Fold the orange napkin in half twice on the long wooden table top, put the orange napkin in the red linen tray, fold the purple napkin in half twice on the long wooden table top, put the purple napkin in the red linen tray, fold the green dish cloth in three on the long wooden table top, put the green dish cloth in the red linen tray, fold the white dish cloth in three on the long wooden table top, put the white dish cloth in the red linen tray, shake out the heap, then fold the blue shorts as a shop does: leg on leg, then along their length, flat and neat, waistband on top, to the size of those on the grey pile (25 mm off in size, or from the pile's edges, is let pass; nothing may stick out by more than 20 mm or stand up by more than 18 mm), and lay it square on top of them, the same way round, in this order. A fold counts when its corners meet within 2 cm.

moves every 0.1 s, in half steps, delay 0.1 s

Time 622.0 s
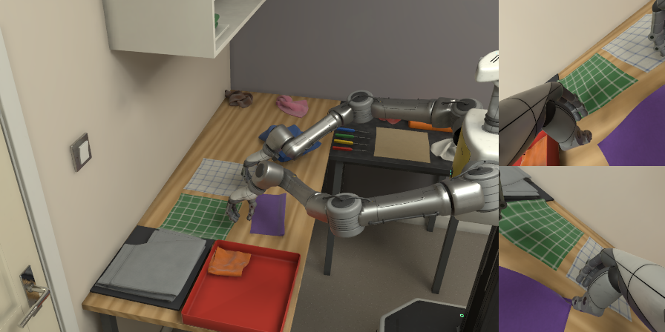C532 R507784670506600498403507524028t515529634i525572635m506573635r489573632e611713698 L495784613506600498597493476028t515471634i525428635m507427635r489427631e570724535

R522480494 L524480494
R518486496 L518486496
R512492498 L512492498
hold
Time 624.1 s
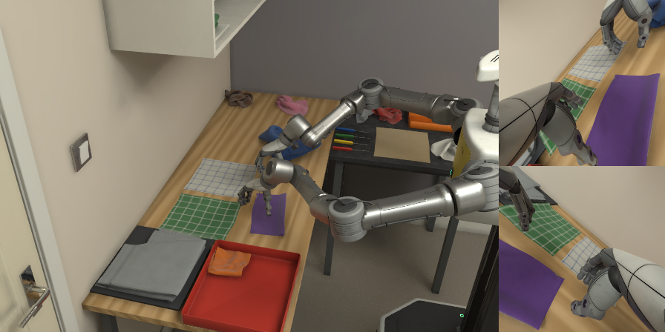C532 R522778679503600499401503515043t514521634i525580635m506580635r489581632e624707716 L508781625501600499571498430102t509508634i525389635m507390636r489390631e570724530

R524496516500494502500 L518502518502530502500r500497500
R524494516500494502500 L516500518502530502500
R524496516500496502500 L518500518502528502500
R524498514500496502500 L518500520502528500500
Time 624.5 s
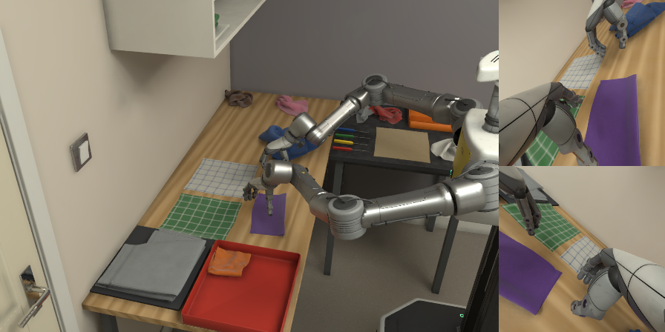C532 R526778683501600500401501511043t514521634i525580635m506580635r489581632e629706721 L512782629499600500554500416104t509510633i525388635m507388636r488387631e570722531

R526498514500494500500 L518502520500528500500
R526496512500494502500 L518504520500528500500
R524496514500494502500 L518506520502528500500
R524498512500492502500 L518506520502530500500
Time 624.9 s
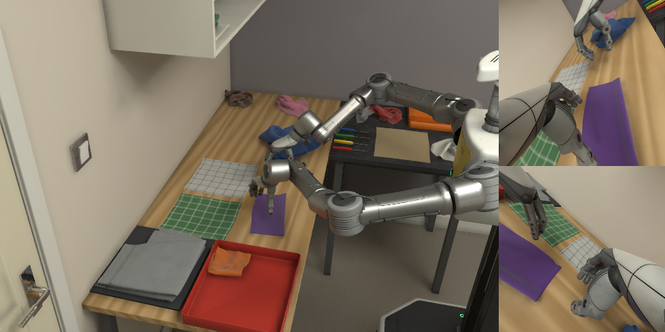C532 R531778686499600500400499507043t514521634i525580635m506580635r489581632e635706725 L515783634499600501535501406104t509510633i525388635m507388636r488387631e569722535

R526500512500492502500 L518508518500530500500
R528500512500492502500 L518510516500528500500
R528498512500492502500 L516512516500528500500
R526498510500492502500 L512512512500528500500
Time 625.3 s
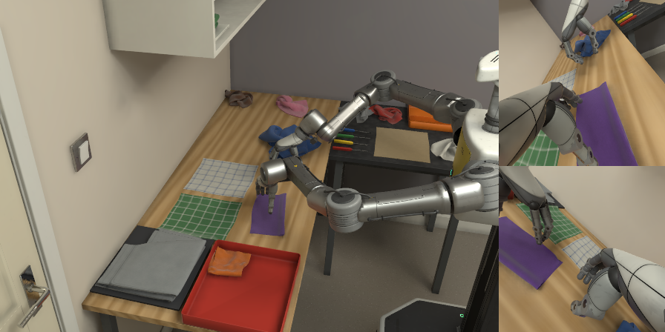C532 R537778689497600500400497501043t514521634i525580635m506580635r489581632e640705729 L518786638499600501514501401104t509510633i525388635m507388636r488387631e570723540

R528498510500490502500 L512514510500528500500
R528498510500490502500 L508518506500528500500
R528498508500492502500 L506522504502528500500
R526498508500492502500 L504530500502518498500
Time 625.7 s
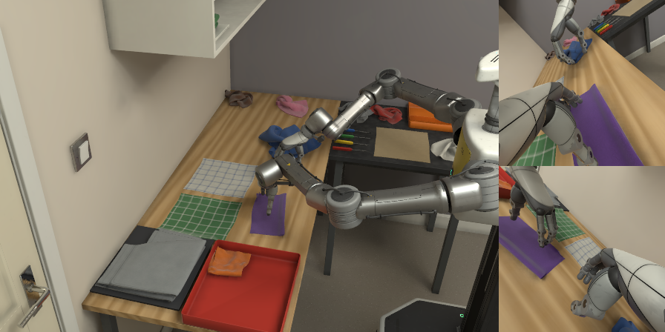C532 R542778691496600500400496494043t514521634i525580635m506580635r489581632e646705733 L520790640500600501493501400104t509510633i525388635m507388636r488387631e571726548

R524498506500492502500 L504540498
R518498504 L502540496
R514498500500496500500 L502530498500500502500
R508498500 L502516496
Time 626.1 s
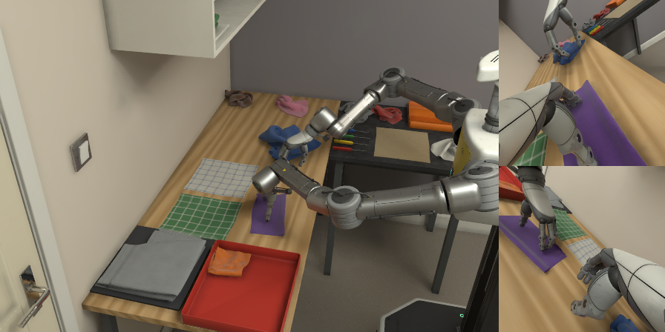C532 R546778693495600500401495490043t514521634i525580635m506580635r489581632e650704735 L520798640501600502490502401104t509510633i525388635m507388636r488387631e573730552

R504498500
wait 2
Lt500501500
hold
R500498496
hold
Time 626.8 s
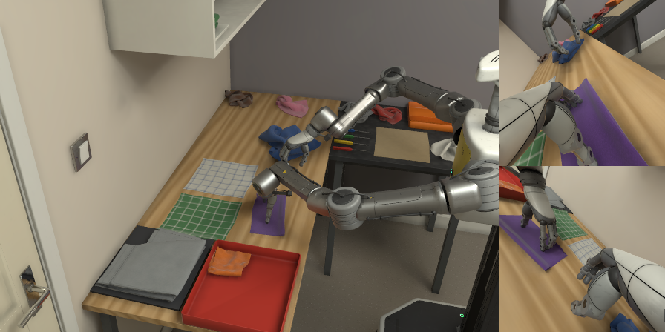C532 R546778693495600500401495490043t514521634i525580635m506580635r489581632e650704735 L520799640500600502490502401104t509510633i525388635m507387635r488387631e573731552

hold
hold
L504500496498496500500e500494504
L506500496498492500500
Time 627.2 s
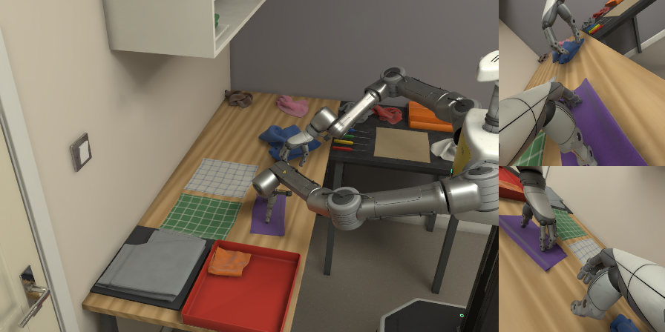C532 R546778693495600500401495490043t514521634i525580635m506580635r489581632e650704735 L520799640500600502491502400104t509510633i525388635m507387635r488387631e573730551

L508500494500486500500
L510500492500482500500m499500500
L512500490500480500500
L512500490498478500500
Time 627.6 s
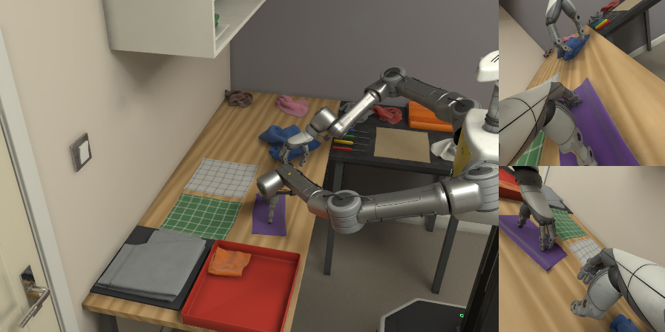C532 R546778693495600499401495490043t514521634i525580635m506580635r489581632e650704735 L522799639500600502503502400104t509510633i525388635m506386635r488387631e572730545

L512500490498476500500
L514500492500476500500t500499500m500502500
L512500490500476500500m500503501
L510500492500476500500e500500482
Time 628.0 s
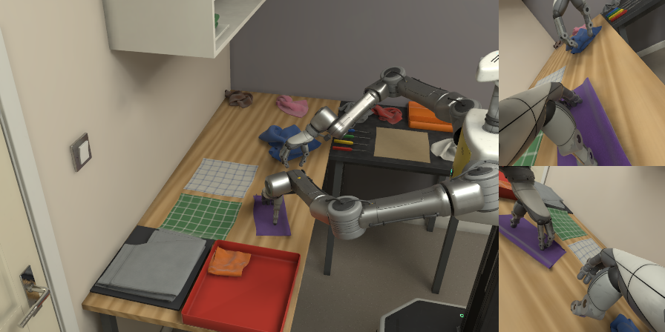C532 R546778693495600499401495490043t514521634i525580635m506580635r489581632e650704735 L524799638499600501520501402104t509510633i525388635m506386635r488387631e572730538

L510500490500476500500m500503501e500502484
L510500492500476500500t500501500
L510500490500476500500
L508500490500476500500m500503500
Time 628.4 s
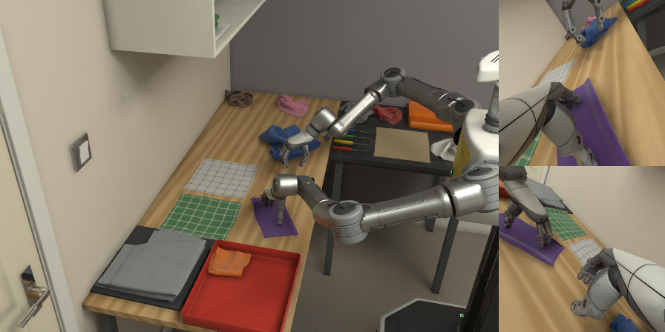C532 R546778693495600499401495490043t514521634i525580635m506580635r489581632e650704735 L525799636499600501536502407104t509511633i525388635m507387635r488387631e572731534

L508500490500476500500
L508500490500476500500
L508500490500476500500
L508500490500474500500t500499500
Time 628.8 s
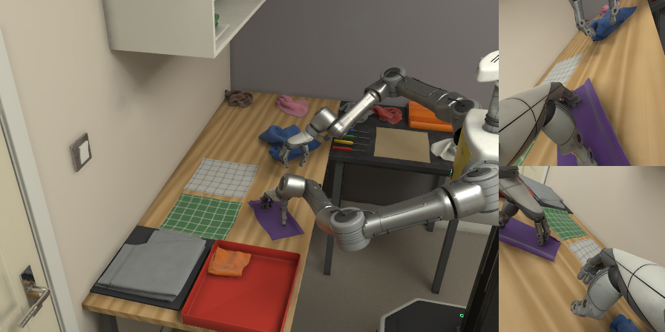C532 R546778693495600499401495490043t514521634i525580635m506580635r489581632e650704735 L526799635499600501552502415104t509511633i525388635m507389635r488387631e573736531

L508500490500476500500m499501501
L508500490500476500500
L508500492500476500500m499500501
L508500492500476500500
